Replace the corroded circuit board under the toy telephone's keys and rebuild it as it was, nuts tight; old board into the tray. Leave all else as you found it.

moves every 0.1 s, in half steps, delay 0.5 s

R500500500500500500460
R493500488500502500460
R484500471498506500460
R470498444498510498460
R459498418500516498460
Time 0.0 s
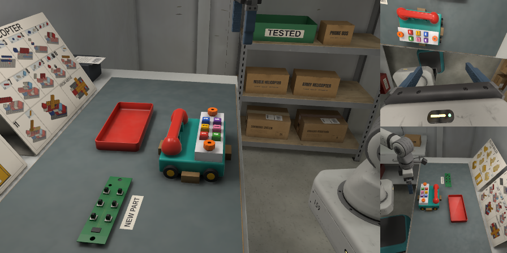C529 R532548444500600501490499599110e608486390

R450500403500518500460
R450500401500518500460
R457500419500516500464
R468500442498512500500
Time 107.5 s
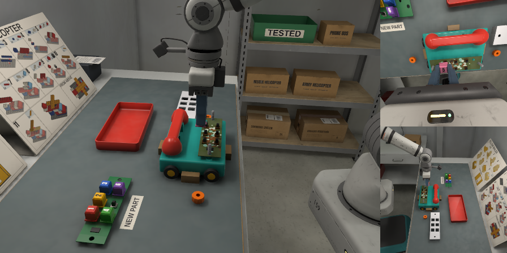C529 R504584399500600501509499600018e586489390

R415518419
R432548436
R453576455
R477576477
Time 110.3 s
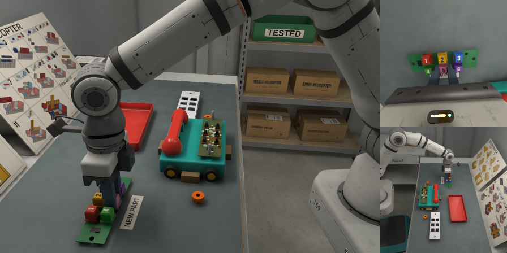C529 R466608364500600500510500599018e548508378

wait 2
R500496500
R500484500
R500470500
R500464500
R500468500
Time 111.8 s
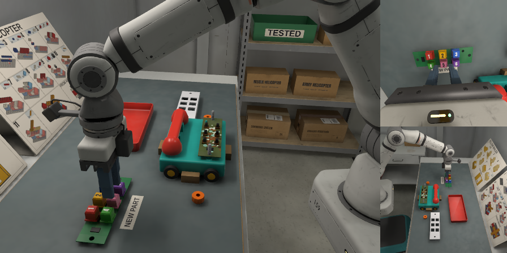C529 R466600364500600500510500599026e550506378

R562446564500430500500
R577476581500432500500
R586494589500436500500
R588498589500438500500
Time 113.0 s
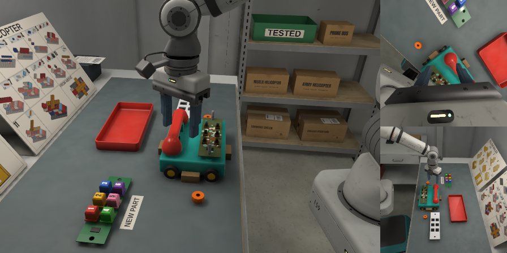C529 R500586397499600499418500558062e582490390

R502548502502490500500
R500538500
R500522500
hold
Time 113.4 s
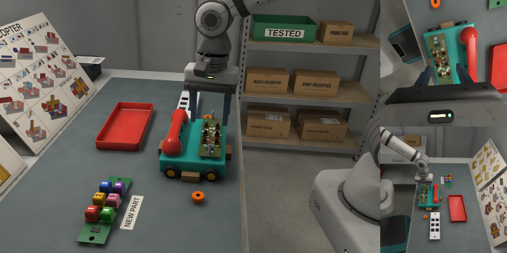C529 R515592413500600499401500514062e593488393

hold
hold
hold
R500500500500500500482
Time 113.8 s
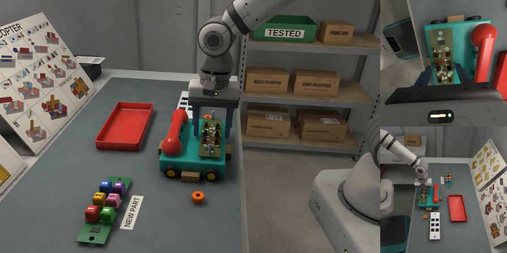C529 R515600413500600500400500509062e589489394

hold
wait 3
R500500500
R500498500
R500488500500500500493
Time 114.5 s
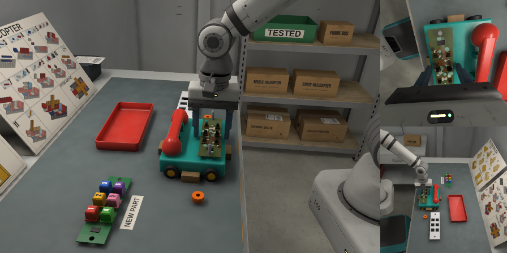C529 R515600413500600500400500510057e589489394

R500478500500500500504
R500470500
R500470500
R500472500
R500474500
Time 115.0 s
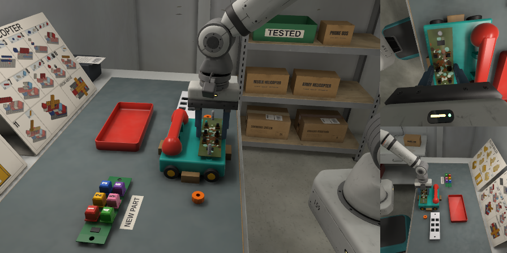C529 R515599413500600500400500510049e589489394

R500484500
hold
R500500500
hold
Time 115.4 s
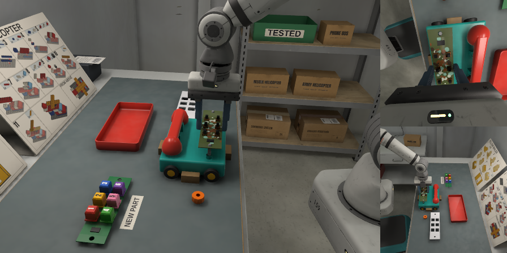C529 R515594413500600500400500510049e592488393

R498496500
R488480507
R473466518500498500500
R441472544
R408490564500498500500
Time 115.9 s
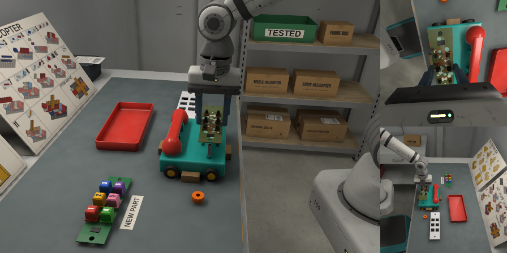C529 R515591413500600500400500510049e593488393

R389502575500498498500
R389502577
R389500579500498502500
R389502579
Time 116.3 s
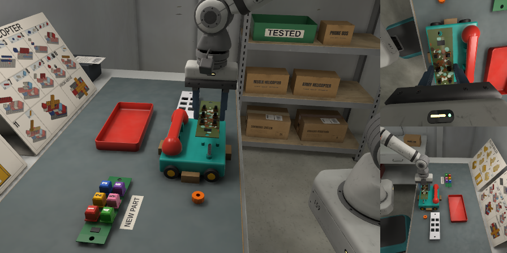C529 R511586416500600500400500509049e589489394

R389506577502496502500
R398510571
R431526549
R465538524
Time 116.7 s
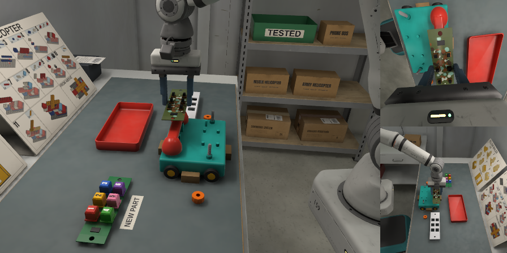C529 R489586432501600500400501508049e567497404

R488526507500498502500
R498510500
hold
hold
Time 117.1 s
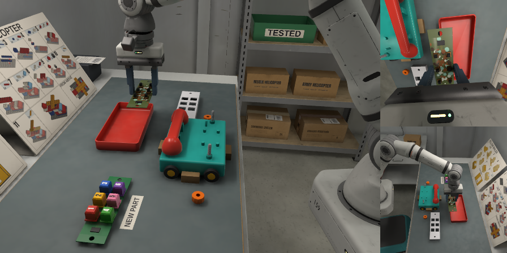C529 R469587446501600500400501506049e552508412

hold
hold
R491512489
R482528475500502500500
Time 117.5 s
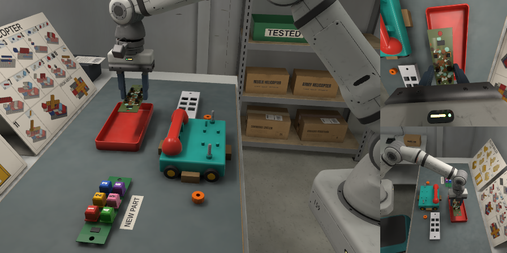C529 R464592449500600500400500505049e547513414

R476550467
R478562471
R485564481
R496558494
R502544500
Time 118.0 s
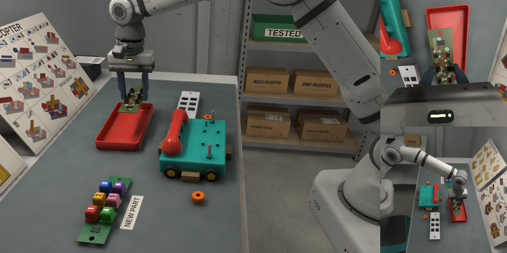C529 R464593448500600500400500505049e547513414

R502530500
R500514500
hold
hold
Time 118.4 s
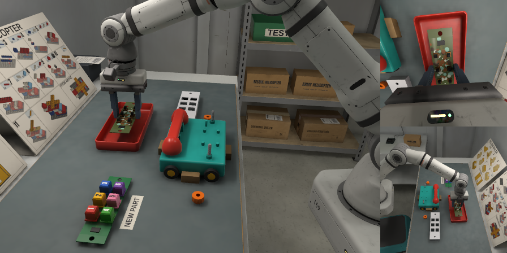C529 R459605442500600500400500506049e541517413

R500500500500500500500
hold
hold
hold
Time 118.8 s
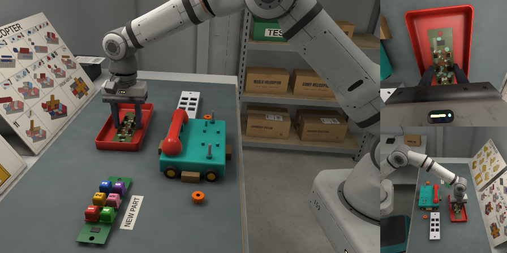C529 R459612442499600500400499506049e540519413

R500500500500500500513
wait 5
R500492500
R500472500500500498500
R501448492
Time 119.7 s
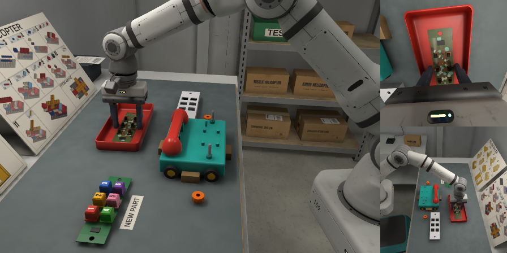C529 R459612442499600500400499506060e540519413

R502430470
R502432440500502500500
R504460402
R506488377500502500500
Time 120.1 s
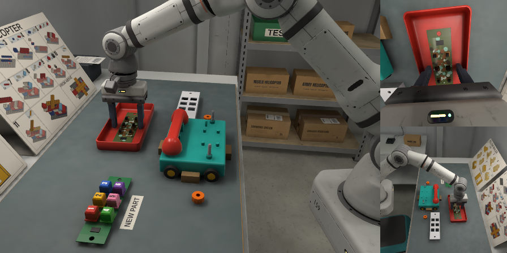C529 R459610442500600500400500506062e540519413

R507500367
R509500367500502500500
R507500367
R507498367498502500500
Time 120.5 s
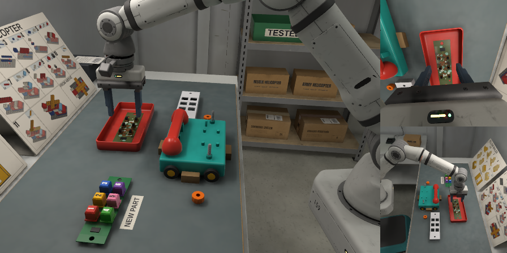C529 R460597430500600500400500507062e545512406

R507500367
R508500369500502500500
R508500369500502500500
R507508387
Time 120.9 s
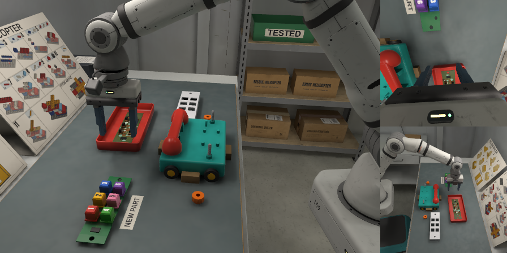C529 R461597406500600501400500508062e547509397

R503526430
R500534470
R502522494
R502506498
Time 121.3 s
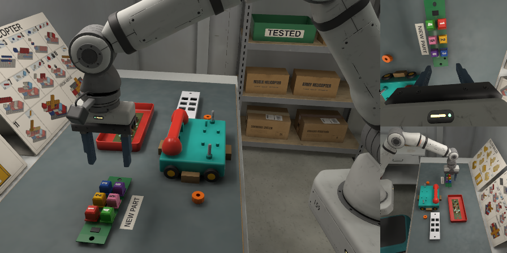C529 R462597377500600501400500509062e549507385

R500500500500502500500
hold
hold
hold
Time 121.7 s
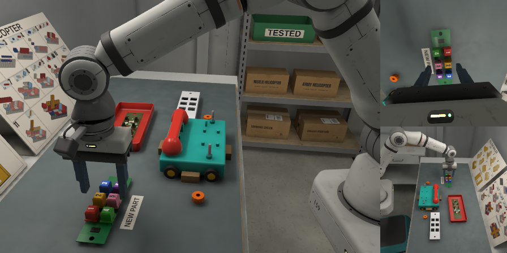C529 R463602364500600500400500510062e547509378

hold
hold
hold
R502498500
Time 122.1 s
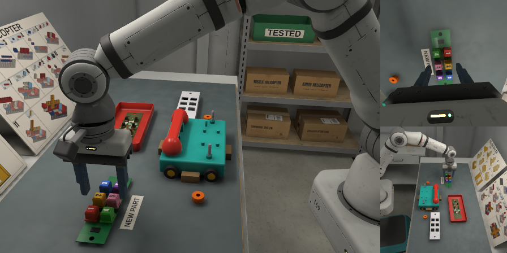C529 R463603364500600500401500511062e547509378

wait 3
R500518500
R500536500
R500544500
R500538500
R502524500
hold
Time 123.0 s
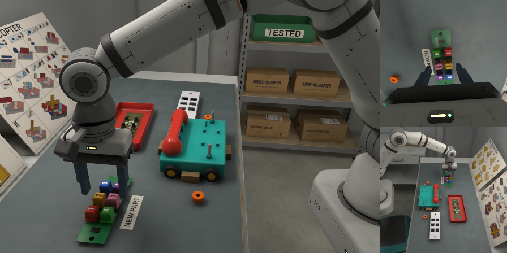C529 R463602364500600500401500511062e547509378

hold
hold
R500498500500500500482
hold
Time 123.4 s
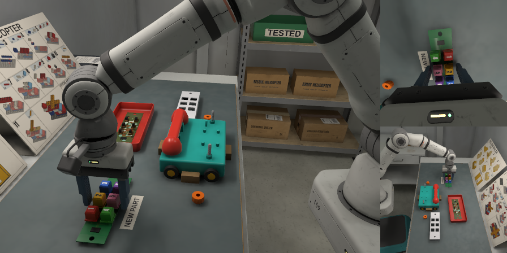C529 R463610364500600500401500510062e545511377

hold
hold
hold
hold
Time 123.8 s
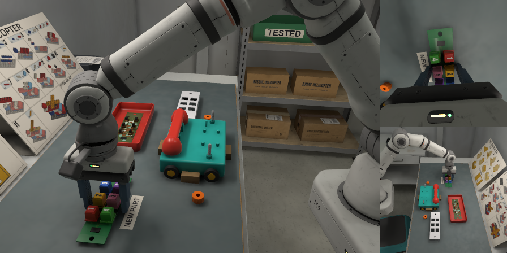C529 R463612364500600500401500510062e544511377

hold
R500500500500500500492
R500496500
R500478500
R500456500
R500432500
R504418504
R519408519
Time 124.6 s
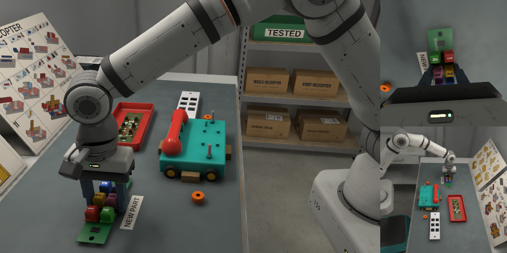C529 R463611364500600500401500510050e544511377

R539412538
R562440560
R579474577
R587494583
